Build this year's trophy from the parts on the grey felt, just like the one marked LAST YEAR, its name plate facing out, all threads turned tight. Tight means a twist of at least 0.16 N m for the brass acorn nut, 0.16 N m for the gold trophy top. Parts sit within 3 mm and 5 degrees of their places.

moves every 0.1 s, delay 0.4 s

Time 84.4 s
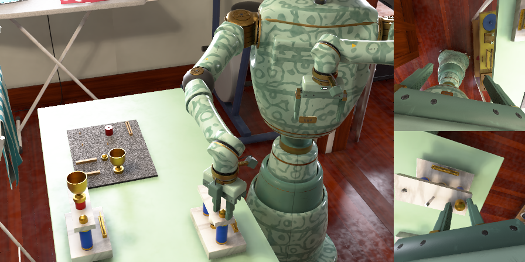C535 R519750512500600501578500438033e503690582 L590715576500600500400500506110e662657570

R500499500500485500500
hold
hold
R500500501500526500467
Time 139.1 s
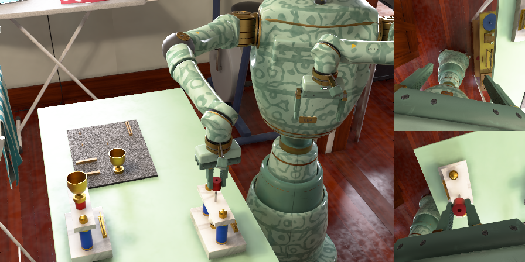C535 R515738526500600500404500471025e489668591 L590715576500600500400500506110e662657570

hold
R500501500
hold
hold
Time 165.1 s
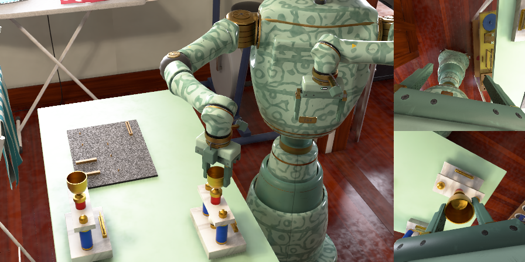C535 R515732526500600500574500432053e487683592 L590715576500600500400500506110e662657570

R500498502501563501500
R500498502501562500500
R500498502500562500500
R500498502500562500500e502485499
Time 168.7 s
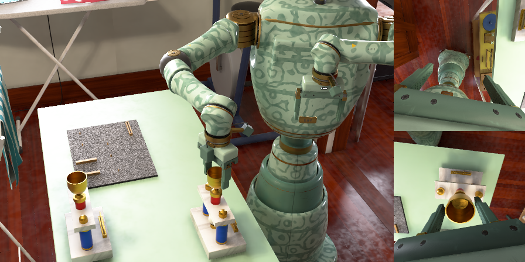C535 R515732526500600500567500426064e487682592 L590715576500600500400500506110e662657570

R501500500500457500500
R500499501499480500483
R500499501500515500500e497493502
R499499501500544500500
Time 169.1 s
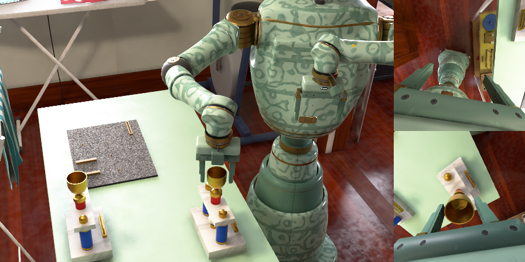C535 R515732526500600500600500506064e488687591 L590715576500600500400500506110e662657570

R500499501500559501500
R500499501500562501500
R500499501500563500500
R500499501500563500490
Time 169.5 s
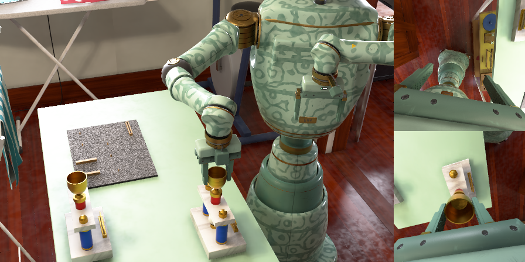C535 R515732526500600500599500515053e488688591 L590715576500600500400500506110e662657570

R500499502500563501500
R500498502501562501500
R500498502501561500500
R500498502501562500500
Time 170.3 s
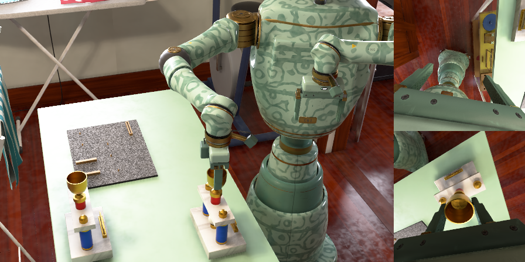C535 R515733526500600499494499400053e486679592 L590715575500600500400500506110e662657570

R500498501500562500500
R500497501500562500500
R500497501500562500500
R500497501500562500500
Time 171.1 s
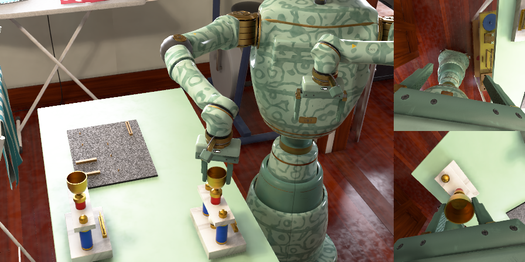C535 R515733526500600500404500528053e487670592 L590715576500600500400500506110e662657570

R500497500500538500500
R500497500500517500500
hold
hold
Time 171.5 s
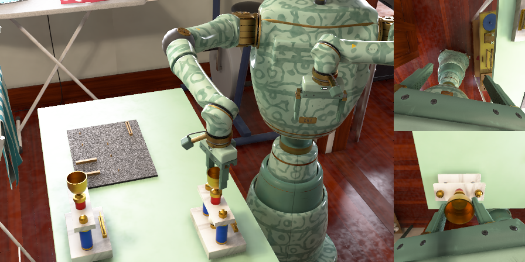C535 R515733526500600500460500592053e489665592 L590715576500600500400500506110e662657570

R501497500500501500518
hold
hold
R500500501500501500500
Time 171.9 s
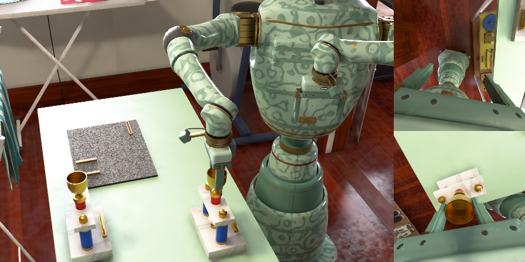C535 R515733526500600500481500598053e490663591 L590715576500600500400500506110e662657570

R499498501
R499487501
R501474501
R506460502500497500500
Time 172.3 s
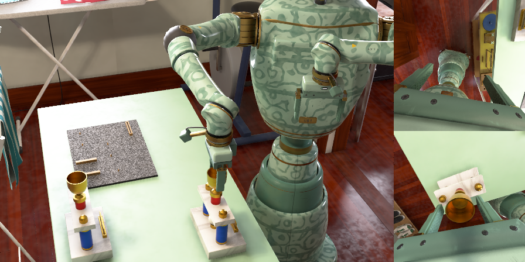C535 R515732526500600500482500598071e490663591 L590715576500600500400500506110e662657570

R512453504500493500500
R526459509500485500500
R538471513501478500500
R537483512501479501500
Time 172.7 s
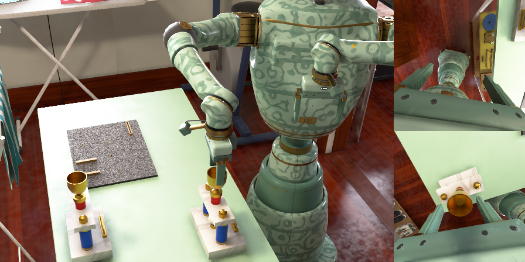C535 R515725526500600500482500598071e490660592 L590715576500600500400500506110e662657570

R527490509500484500500e508491498
R514496505500491500500
hold
hold
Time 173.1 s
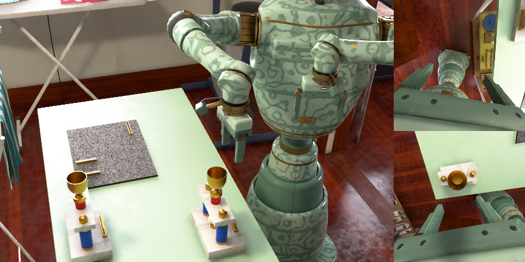C535 R527710530500600500460500592071e493653593 L590715576500600500400500506110e662657570

hold
hold
hold
hold
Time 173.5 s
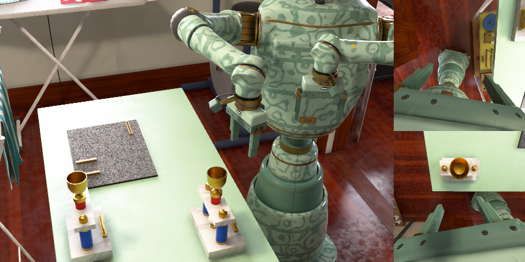C535 R532709531499600500450500587071e495650592 L590715576500600500400500506110e662657570

hold
hold
hold
hold
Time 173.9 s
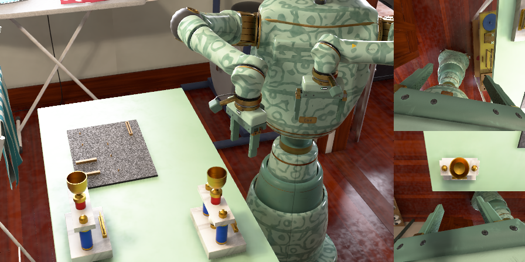C535 R532709531500600500450500587071e495650592 L590715576500600500400500506110e662657570

hold
hold
hold
hold
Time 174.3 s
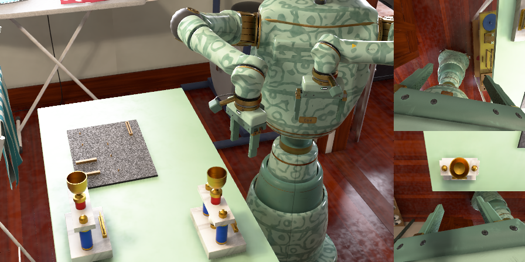C535 R532709531500600500450500587071e495650592 L590715576500600500400500506110e662657570

done
